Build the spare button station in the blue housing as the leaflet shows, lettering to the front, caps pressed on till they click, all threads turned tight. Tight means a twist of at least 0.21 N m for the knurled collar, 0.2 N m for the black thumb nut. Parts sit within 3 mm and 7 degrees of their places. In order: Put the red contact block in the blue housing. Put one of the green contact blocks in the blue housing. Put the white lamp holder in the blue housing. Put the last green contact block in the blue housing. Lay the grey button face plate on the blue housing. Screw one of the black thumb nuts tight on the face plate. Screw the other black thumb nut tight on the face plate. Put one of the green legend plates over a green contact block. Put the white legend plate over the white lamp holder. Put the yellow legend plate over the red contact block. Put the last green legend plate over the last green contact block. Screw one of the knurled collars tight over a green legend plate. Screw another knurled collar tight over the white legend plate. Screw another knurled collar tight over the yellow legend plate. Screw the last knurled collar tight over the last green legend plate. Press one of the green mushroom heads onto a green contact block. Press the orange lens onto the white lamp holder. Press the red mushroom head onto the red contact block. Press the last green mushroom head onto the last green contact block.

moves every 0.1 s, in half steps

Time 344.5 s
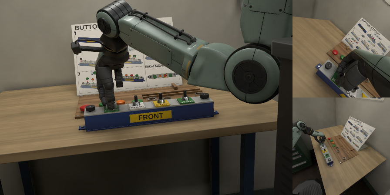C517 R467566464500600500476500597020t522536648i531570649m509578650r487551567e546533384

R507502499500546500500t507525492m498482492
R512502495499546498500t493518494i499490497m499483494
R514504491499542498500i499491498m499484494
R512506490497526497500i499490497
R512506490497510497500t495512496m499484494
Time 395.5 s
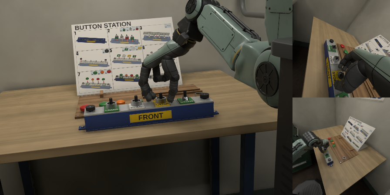C517 R503566468499600500414499551045t520524648i531588650m508588650r487548579e557534375

hold
hold
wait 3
R500502503t500503500i500497500m500498500
R501504507499500498500t500505500
Rt500501500i500499500m500499500
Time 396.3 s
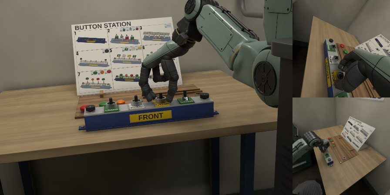C517 R503566469500600500414500551039t520528648i531585650m508586650r487548579e557534377

Rt500502500i500497500m500496500
Rt500503500i500495500m500495500
Ri500495500m500495500
Rt500503500i500494500m500495500
Rt500503500i500495500m500495500
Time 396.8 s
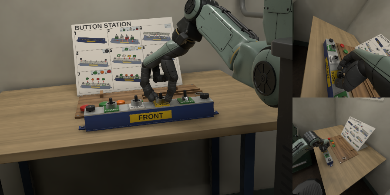C517 R503566469500600500414500551029t520531648i531578650m508579650r487548579e557534377

Rt499503500i500494500m500495500
Rt499504500i500494500m500495500
Rt500499500i500494500m500500499
Rt500507498i499496498m500496498
Rt502519495i498492497m500491496r500501497
Rt503529491i497488495m499486495r500500496
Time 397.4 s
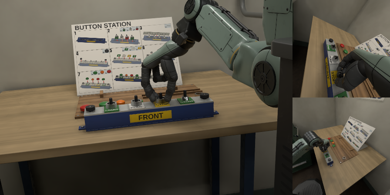C517 R503566469500600500414500551024t520533648i531574650m508576650r487549578e557534377

Rt502521494i498490497m499490496
R500502497500502500500t501519495r500500497
R500502500500522500500r500500497
R500502500500542500500r500500497
R502500499503552500500t503522493m500489496r500501497
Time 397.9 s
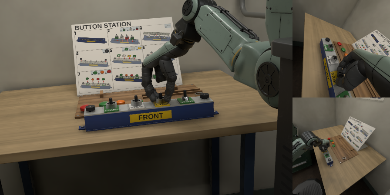C517 R503566469500600499423500564023t517533648i531573650m508576649r487549573e558534374

R502500499503554500500t506525492i498489496m500488495r500501497
R502502499500554500500t507527491i498488495m500485494r500501497
R502502499500552500500t508527491r500501497
R502502499502554499500t510527492
R502500499502550499500t511527491r500502499
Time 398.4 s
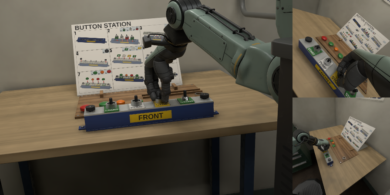C517 R503566469500600500464500593022t514534648i531572649m509578650r487550568e561534369

R504500499500532500500
Ri498490497m498483493
Rt507525492m498482492
hold
R506506498500504500500
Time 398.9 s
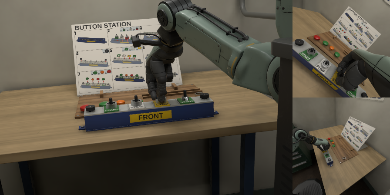C517 R503566469499600500477500597020t519536648i531570649m509578651r487552568e561534370

R506506498500518500500
R506508498500534500500
R506508498499546498500
R507508496499554498500t509525492i498493497m497480491
R507508496500560497500
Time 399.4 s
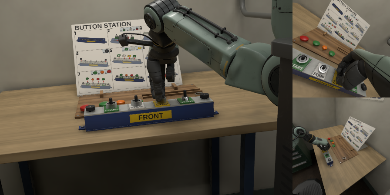C517 R502565469498600501509499600011t521542646i531566648m508576650r487552568e559534374

R506514495497556497500t501519494i498493498m499485495
R506514495497534497500
Rt504521493i498492498m500485495
R506516492496504498500
hold
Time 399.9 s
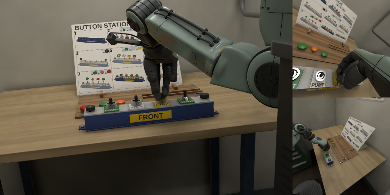C517 R503565470499600502535498594010t518542647i530565648m508575649r487552568e555534378

hold
R506516492496518498500
R506516492496534498500
R507516489496540498500
R507516489494542499500t506515495i499497498m499487496
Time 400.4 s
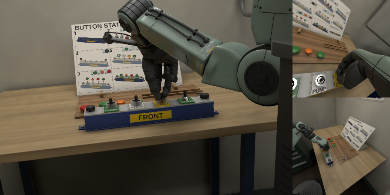C517 R502565470499600503552498585008t514543647i530563648m509576649r487552568e551534382

R508516488494542499500
R508516488494538499500
R507516486494524499500t508516495r500499501
Rt508511497i499500500m498488497
R509518485494504499500t508506499i499503501m498491498r500499502
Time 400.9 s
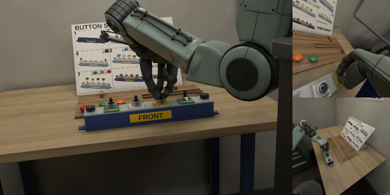C517 R502565471500600503572498570008t513543646i530563647m510576650r487551569e545533387

Rt507500500i500505501m498493498r500499502
R502500496500500500500t507497501i500506502m498495499r500499503
Rr500499504
Rt503500500m499495499
Rt501501500
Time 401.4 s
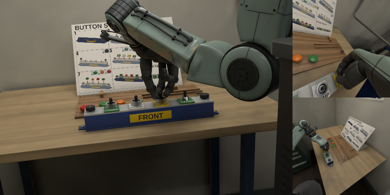C517 R503564471500600504572498570012t520541647i530568649m508575650r487550573e545533387

Rt500502499i500499499m500495498
R500500497500500500500t500503499m500494498
Rt501504499i500498500
Rt501505499i500499500
Rt501507498m500493497r500500499
Ri500498499
Rt500506498i500500499m500494497
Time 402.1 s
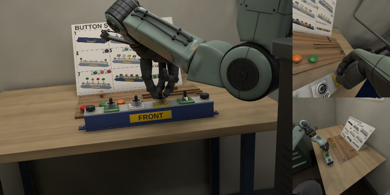C517 R503564471500600504572498570010t520541647i530566648m508574650r487550573e545533387

Rt500499500i500507501m500500498r500499502
Rt499490501i501516502m500508499r500499506
Rt499486502i501517502m500510500r500499506
R500502497m500509501r500500504
hold
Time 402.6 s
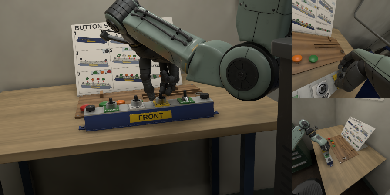C517 R502564471500600504572498570038t519528649i531584650m508585650r487548579e545533387

Ri500502500
hold
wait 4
R504492492494500499500
R510482490492498499500
R523472509497486500500
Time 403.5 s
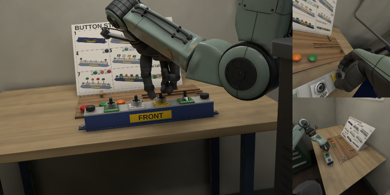C517 R503562470500600500571500570040t519527649i531585650m508585650r487549579e545533387

R537472532500472500500
R551484549500466500500
R558498558500466500500
R562510563503466500500
R564516566503464500500
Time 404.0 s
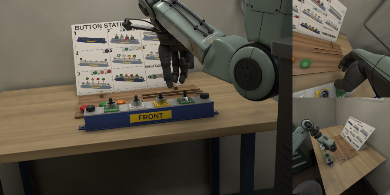C517 R517559484500600499547501588040t519527649i531585650m508585650r487549580e550533386

R566518565503464500500
R564518566503466500500
R564520566503466500500
R562524563503466500500
R552528551503470500500
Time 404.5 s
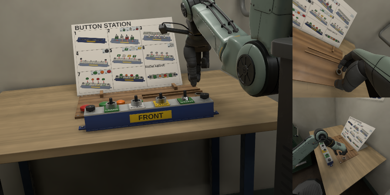C517 R534564503500600499515501599040t519527649i531585650m508585650r487549580e553533391

R540528540503476500500
R523524522503484500500
R508516506502492499500
R502508499
hold
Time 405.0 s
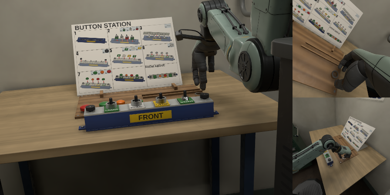C517 R539569509500600500501500600040t519527649i531585650m508585650r487549580e555533394

R500502497
hold
R499504498
R492516506
R489530512t500503500i500499500m500498500
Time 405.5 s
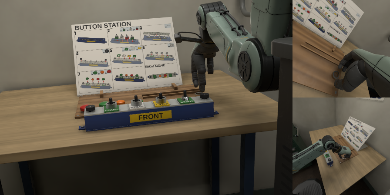C517 R538572510500600500502500600040t519527649i531585650m508585650r487549580e554533394

R490538510t500507500i500495500m500495500
R495536504
R499522498t500506500i500495500m500495500
R502508496t500500499i500495500m500495500
Rt500499500i500495500m499500500
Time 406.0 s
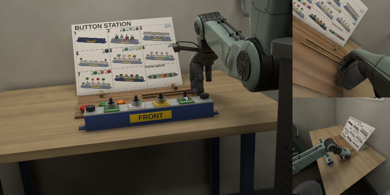C517 R537578511500600500502500600027t519533649i531578650m508579650r487549580e554533394

Ri500495500m500501500
Ri500498500
Rt501506498i499499499m500496499r500500499
R500500497t501509498i499498499m500495499r500500496
R498490494501496502500
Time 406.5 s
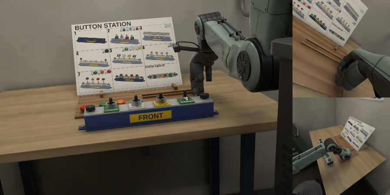C517 R537578511500600500501500600025t519534648i531577650m508578650r487549577e554533394

R495478488501490502500i500496499m500496499r500500496
R491472474500480500500t501509498i499495499m500495498r500500497
R484472459500470500500r500500497
R481472451500466500500t501510498i499495499m500495498r500501497
R479472450500464500500t501512497i499494498m500494498r500501497
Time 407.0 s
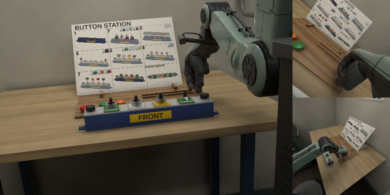C517 R534570502500600501477499597024t519534648i530576650m508578650r487549572e555533389

R478476448500464500500t501513497i499493498r500501497
R478476448498464501500t501514496m499493498r500501497
R478478445498464501500
R478476445498464501500r500501498
R478478445497464500500
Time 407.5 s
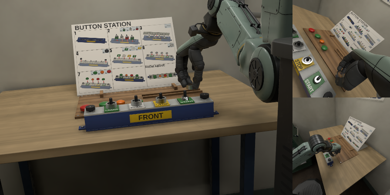C517 R528563488500600501445499584023t519535648i530576650m508577650r487551568e556534382

R480480447497464500500
R478480448498464501500
R479482450498464501500
R481488451498464501500
R483496457498468501500
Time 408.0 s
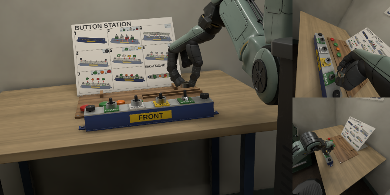C517 R522558474500600501420499560023t519535648i530576650m508577650r487551567e557534378

R490512472498478501500
R495526488498490501500
R499526496t500511497i499494498m500495497r499501500
R500516497t499508498i500495499m500496498
R500508497500500500500
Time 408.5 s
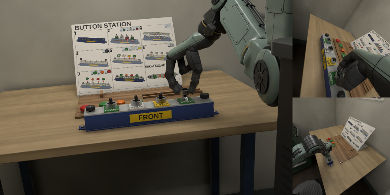C517 R521563472499600500416500555024t518534648i531576650m508578649r486552567e557534376

Rt500509498
Rt501509498i499496499
hold
hold
R501502494
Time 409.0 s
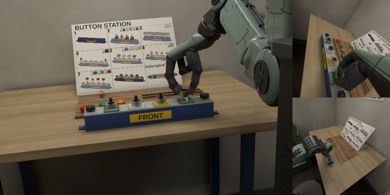C517 R521563472499600500416500555024t518534648i531576650m508578649r486552567e557534376

R499506493
R499508493
R500510497
R502510499
R502510499
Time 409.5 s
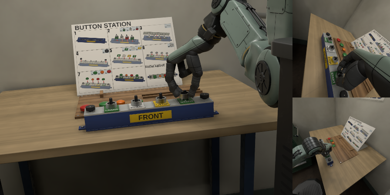C517 R521565471499600500416500555024t518534648i531576650m508578649r486552567e557534375

R500510497
R500510497
Rt501510498
Rt501512497i499495498m500495498
Rt502513497i499494498m500494498
Rt502514496
R500506497500504500500
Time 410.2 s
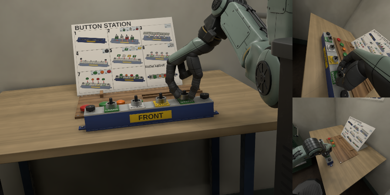C517 R521566471499600500416500555023t518534648i531575649m508577649r486552567e557534375

R500506497500526500500
R500506497500552500500
R499506496502562499500t501512498i499495499m500495499
R499504496502544499500t501505499i500498499m500498499
Rt501500500i500500499m500499500
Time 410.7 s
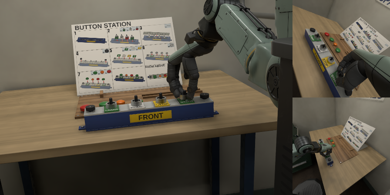C517 R521566471500600500443499582024t517534648i531575650m508578649r486552567e559533366

Rt501499500i500501500m500500499
Rt501499500
Rt501499500i500501501m500501500
Rt500498500i500502500m500502500
Rt501494500i500507500m500506501r500499502
